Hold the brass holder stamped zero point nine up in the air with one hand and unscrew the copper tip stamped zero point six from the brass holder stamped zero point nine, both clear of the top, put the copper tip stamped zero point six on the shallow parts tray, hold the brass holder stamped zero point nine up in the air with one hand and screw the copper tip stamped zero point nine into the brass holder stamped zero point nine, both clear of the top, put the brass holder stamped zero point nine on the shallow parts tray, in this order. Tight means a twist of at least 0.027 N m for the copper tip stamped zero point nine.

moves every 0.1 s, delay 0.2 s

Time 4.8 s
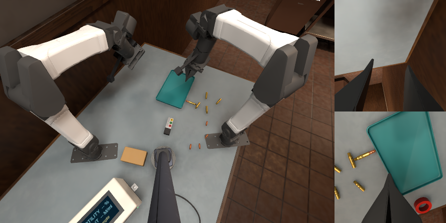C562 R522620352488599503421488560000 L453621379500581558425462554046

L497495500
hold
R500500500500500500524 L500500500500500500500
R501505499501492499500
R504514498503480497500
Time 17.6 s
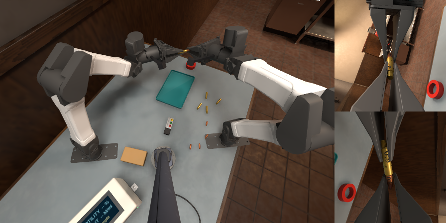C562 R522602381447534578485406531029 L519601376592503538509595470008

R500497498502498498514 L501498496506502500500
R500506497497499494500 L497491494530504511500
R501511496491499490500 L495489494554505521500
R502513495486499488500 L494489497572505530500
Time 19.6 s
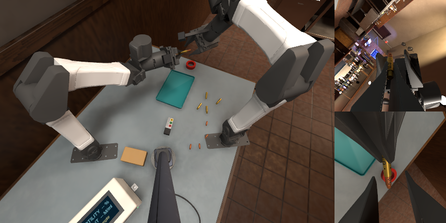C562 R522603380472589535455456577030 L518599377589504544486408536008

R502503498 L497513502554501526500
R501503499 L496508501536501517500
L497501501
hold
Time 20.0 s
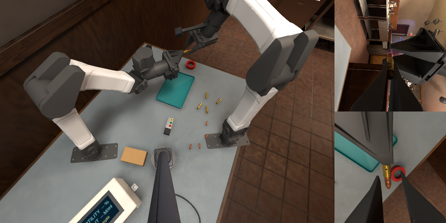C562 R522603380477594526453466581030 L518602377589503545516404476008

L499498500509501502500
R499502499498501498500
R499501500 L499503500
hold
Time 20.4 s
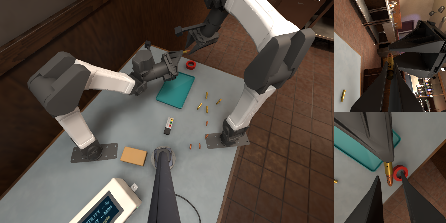C562 R523604379478595524452468582030 L517600377589502545520409464008

hold
R500496502500508501500
R501492502501513503470
R502491502501514503500
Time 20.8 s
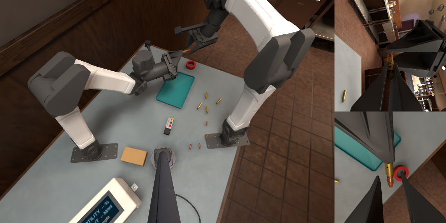C562 R523603379478595523453469582030 L517600377589502545520410462008

hold
hold
R501493502504505501500 L500505500498501499500
R499491505507504504500 L501501500480500491500
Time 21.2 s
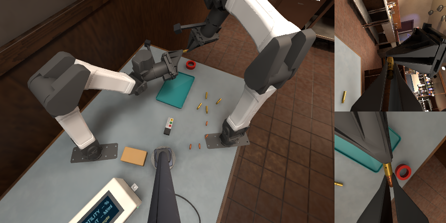C562 R523603379478595524461469587007 L517600377589501545520410462008

R497489509511503506500 L502496499458499480500
R496488511515503509500 L503496497437498470500
R495484512520502510500 L503495495422498464500
R494481512524502512500 L503493492414499460500
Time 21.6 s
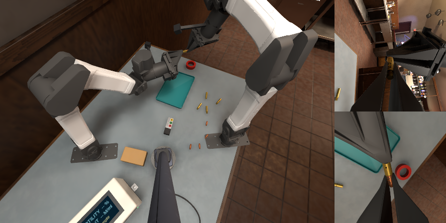C562 R523604380477594526463467587007 L517601378589501545511402481008

R493481513526502513500 L503494491409499458500
R493482514528502514500 L505503491405499459500
R492482515529501515500 L506511492403500459500
R491482515530501516500 L507509490403501459500
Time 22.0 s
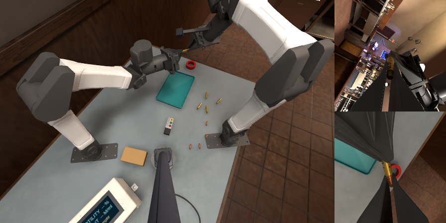C562 R523602380472586543467450580007 L517599378589503545478416549008

R491480513532500517500 L506503488403501458500
R492479512533500517500 L507495489405502456500
R495479511533500516500 L509489491407503454500
R496480509532500515500 L508485493408504453500
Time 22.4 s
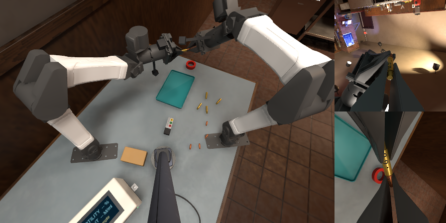C562 R522602381464571560474430567007 L517599378590505544457486589008

R497481508530500514500 L507484495408504453500
R498482506529500513500 L504489495408503453500
R498483503526500512500 L502493495407503454500
R499485501524499511500 L500494497407502454500
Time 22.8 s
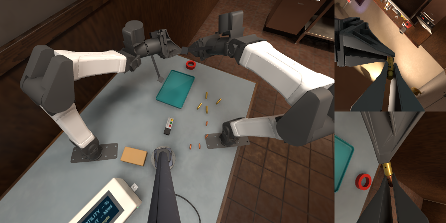C562 R522601381458551575483415549007 L517600378590504542466567566008

R499488499520499509500 L499496499409502455500
R499495496515499507500 L500504498419501461500
R500500495510499506523 L502511497434500469500
L502511497453500478500
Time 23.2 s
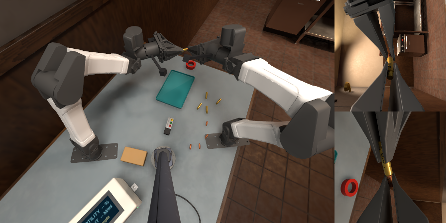C562 R522601381456535583489407534007 L518599377591502541499600497008

R499496496
hold
R499493498503499502514 L501500500495499496500
R500499498498498499500 L500494498518500507500
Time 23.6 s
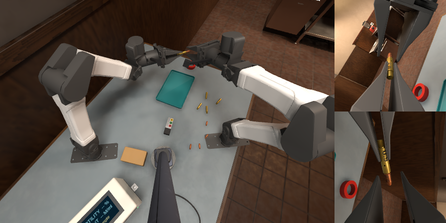C562 R522602381455531584491405531030 L518602377592502540515591461008

R500506497492498495500 L498489497541501518500
R498509495487497493500 L497488498563502528500
R497509493482496491500 L496484501578502535500
R499509493480497489500 L497477502589503539500
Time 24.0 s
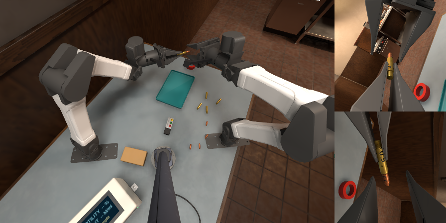C562 R522603380455534583490406533044 L518604376591504540506597476008

R502512492477498488500 L497475504595502541500
R504515490474499486500 L497479505596501543500
R505517488472499486500 L496485507596500544500
R505516487470499485500 L497493505594500546500
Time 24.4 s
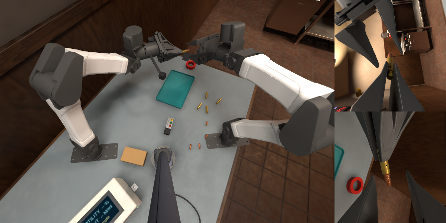C562 R522601380457549576483413546044 L517599377591503541475584548008

R506515485470498485500 L494497505593500547500
R505513484469498484500 L493491506595498545500
R505512484469498484500 L491484505596497543500
R504511484470498485500 L492481503597497543500
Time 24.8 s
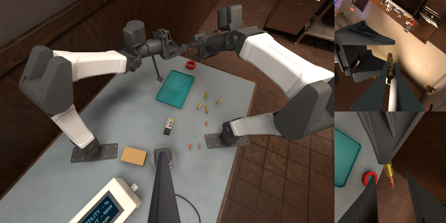C562 R522602380463568563475427564044 L518599377590504543457513589008

R504510484471498485500 L494477503598497542500
R505511485472498486500 L497480504599499543500
R505510486474498487486 L500486503598499544500
R505508488477498488500 L500488501598500544500
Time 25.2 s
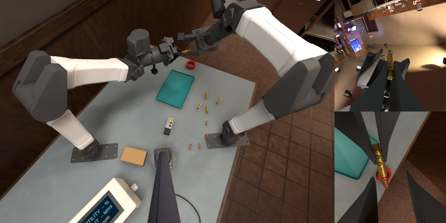C562 R522602380470584545468446578044 L518600376590504544469434568008

R504507489480497489500 L501491499595500542500
R502504493 L500502500581501538500
R500501496 L498512501564501532500
R500501497493498495500 L498511501545501523500
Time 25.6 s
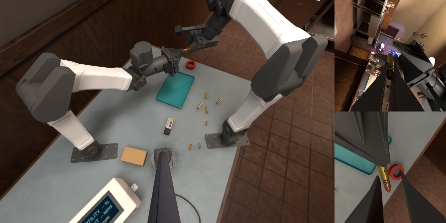C562 R522602380476592530464463585030 L518599377589501545502400499008

hold
hold
hold
R503500497500499499500
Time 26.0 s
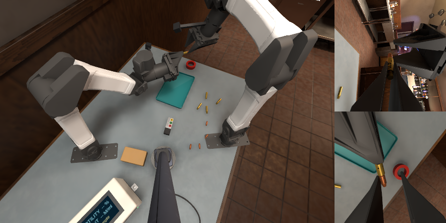C562 R522602380478594526463467587030 L518601377589503545520408466008

R505498498502499500500
R506498497
R506499496
hold
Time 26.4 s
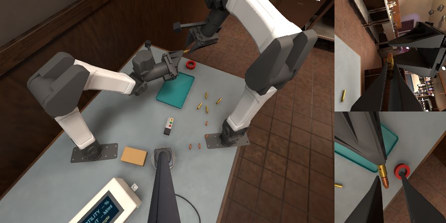C562 R523602380478594525463468587030 L518600377589501545521410462008

hold
R503495500504499501500
hold
hold
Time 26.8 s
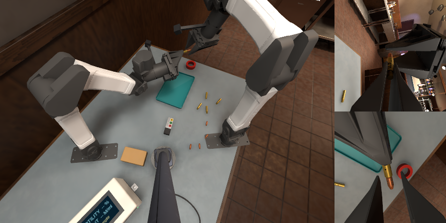C562 R523603379479595524463469587030 L518600377589501545521410462008

R502495500503499501470
hold
R502495500
hold
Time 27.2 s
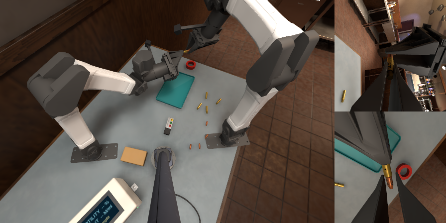C562 R523603379478594525462469587007 L518600377589501545521410462008

R502495501504500501500 L499506500497500499500
R499493505507500503500 L499501501480499490500
R497491509511501506500 L500496501458498480500
R496488511515501508500 L501496498437497470500
R495484513519502510500 L501495496422497464500
R495481512523502512500 L501492494414498459500
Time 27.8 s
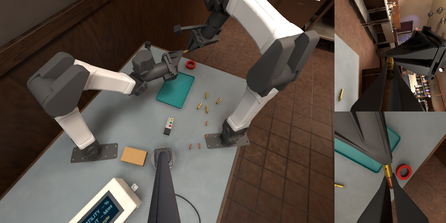C562 R523604379478594526463467587007 L518601377589502545514404475008

R495481512526502513500 L502494492409499458500
R495483512527502514500 L503503491406499458500
R494483514529501514500 L505511490403499458500
R493481514530501515500 L505509489402499458500
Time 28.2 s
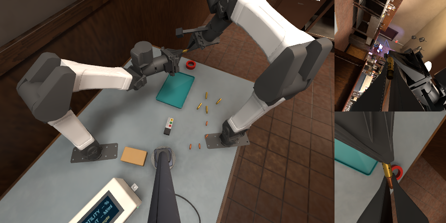C562 R523603380472587540466452581007 L517599377589503546482410541008

R493479513532500515500 L505503489402500457500
R494478512533501516500 L505495490405501456500
R496478512533501515500 L507488492407502454500
R498481510532501514500 L507486494408503454500
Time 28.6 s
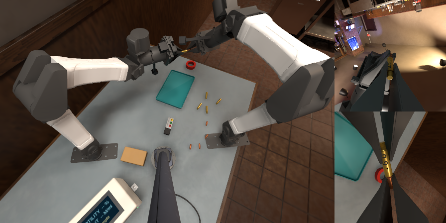C562 R522602380464573558473433569007 L517600377590505544458476588008

R499483508530501513500 L506486496408503453500
R500484506528501512500 L503491497407502454500
R500484504526500511500 L501496498407501454500
R501486503523500510500 L498496500407501454500
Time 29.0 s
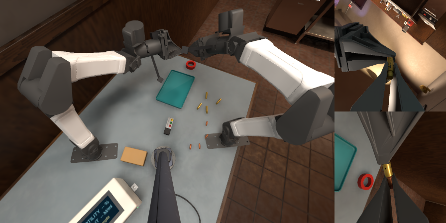C562 R522601380458553573482416551007 L518599377590504543463559572008

R501489502520500509500 L497497502409500455500
R501496500 L498505501419499461500
R502501498511499505523 L500511500433499469500
R502499498508499504500 L500510500453499478500
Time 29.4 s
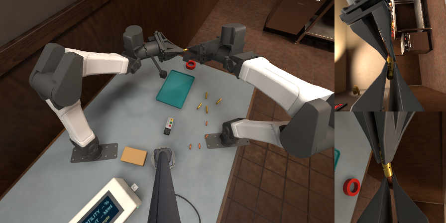C562 R522601381455537582489407536007 L518599376591502541495600506008

L500508501470499486500
R502494499
hold
hold
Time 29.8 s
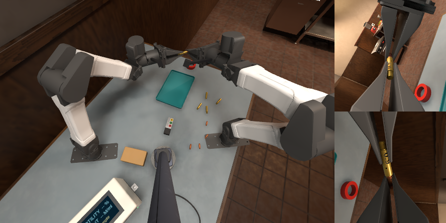C562 R522603381454532583491405531007 L519601376591502541514592463008

hold
hold
R501499498501499500514 L499507501501500501500
R501504497496499497500 L496498501520501509500
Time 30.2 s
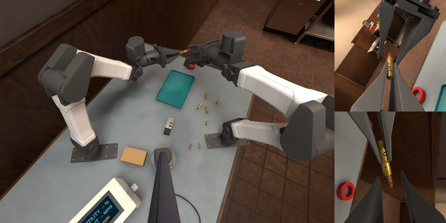C562 R522601381454530584492405529030 L518600376591501541517590459008

R501508497491498494500 L494489500543502518500
R501511495486498492500 L493488502564502528500
R501510494482498490500 L493485504579502535500
R501510493480498489500 L495479505589502539500
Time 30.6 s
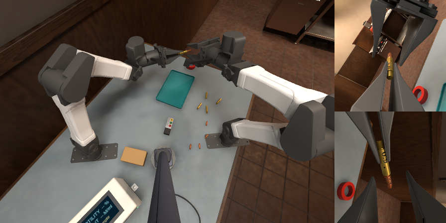C562 R522603380455533583490406532044 L518602376591503540510595470008

R502513490477499487500 L497477504594501541500
R504516488474499486500 L498480505596500543500
R505517487472499485500 L497485506596499544500
R505516486470499485500 L497492504595500546500
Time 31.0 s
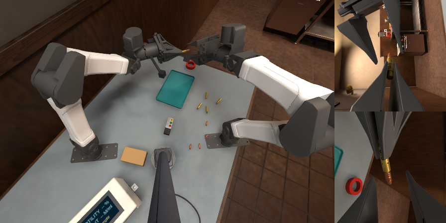C562 R522602380456547577484412544044 L517599377591503541480590539008

R506515485469499485500 L494495504594500547500
R505514484469498485500 L492489505595498546500
R505513484469498485500 L491483506596496544500
R505512484470498485500 L492481504597496544500
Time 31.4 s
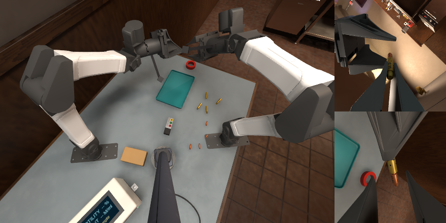C562 R523602380462566564476426562044 L518598377591503542458524588008

R505511484471498485500 L495479504598496543500
R505510485473498486500 L497484504598497544500
R505508486475498487486 L500489503598498544500
R505507488477498488500 L501489500597499544500
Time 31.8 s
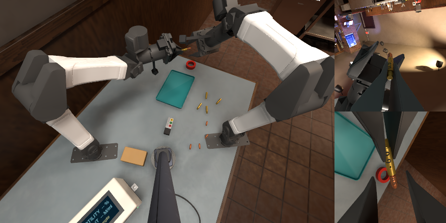C562 R523603380469583547469444577044 L517599377590503544466442574008

R504506491480498489500 L502491498595499543500
R502505495 L501502500581500538500
R500504499489497493500 L499512501564501532500
R500504499 L498511501545501523500
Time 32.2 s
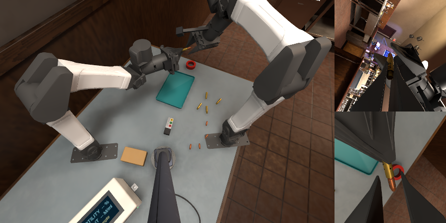C562 R523603380475592532465461585030 L518597377589501545497400507008

hold
L498499500
hold
R501502497498498498470
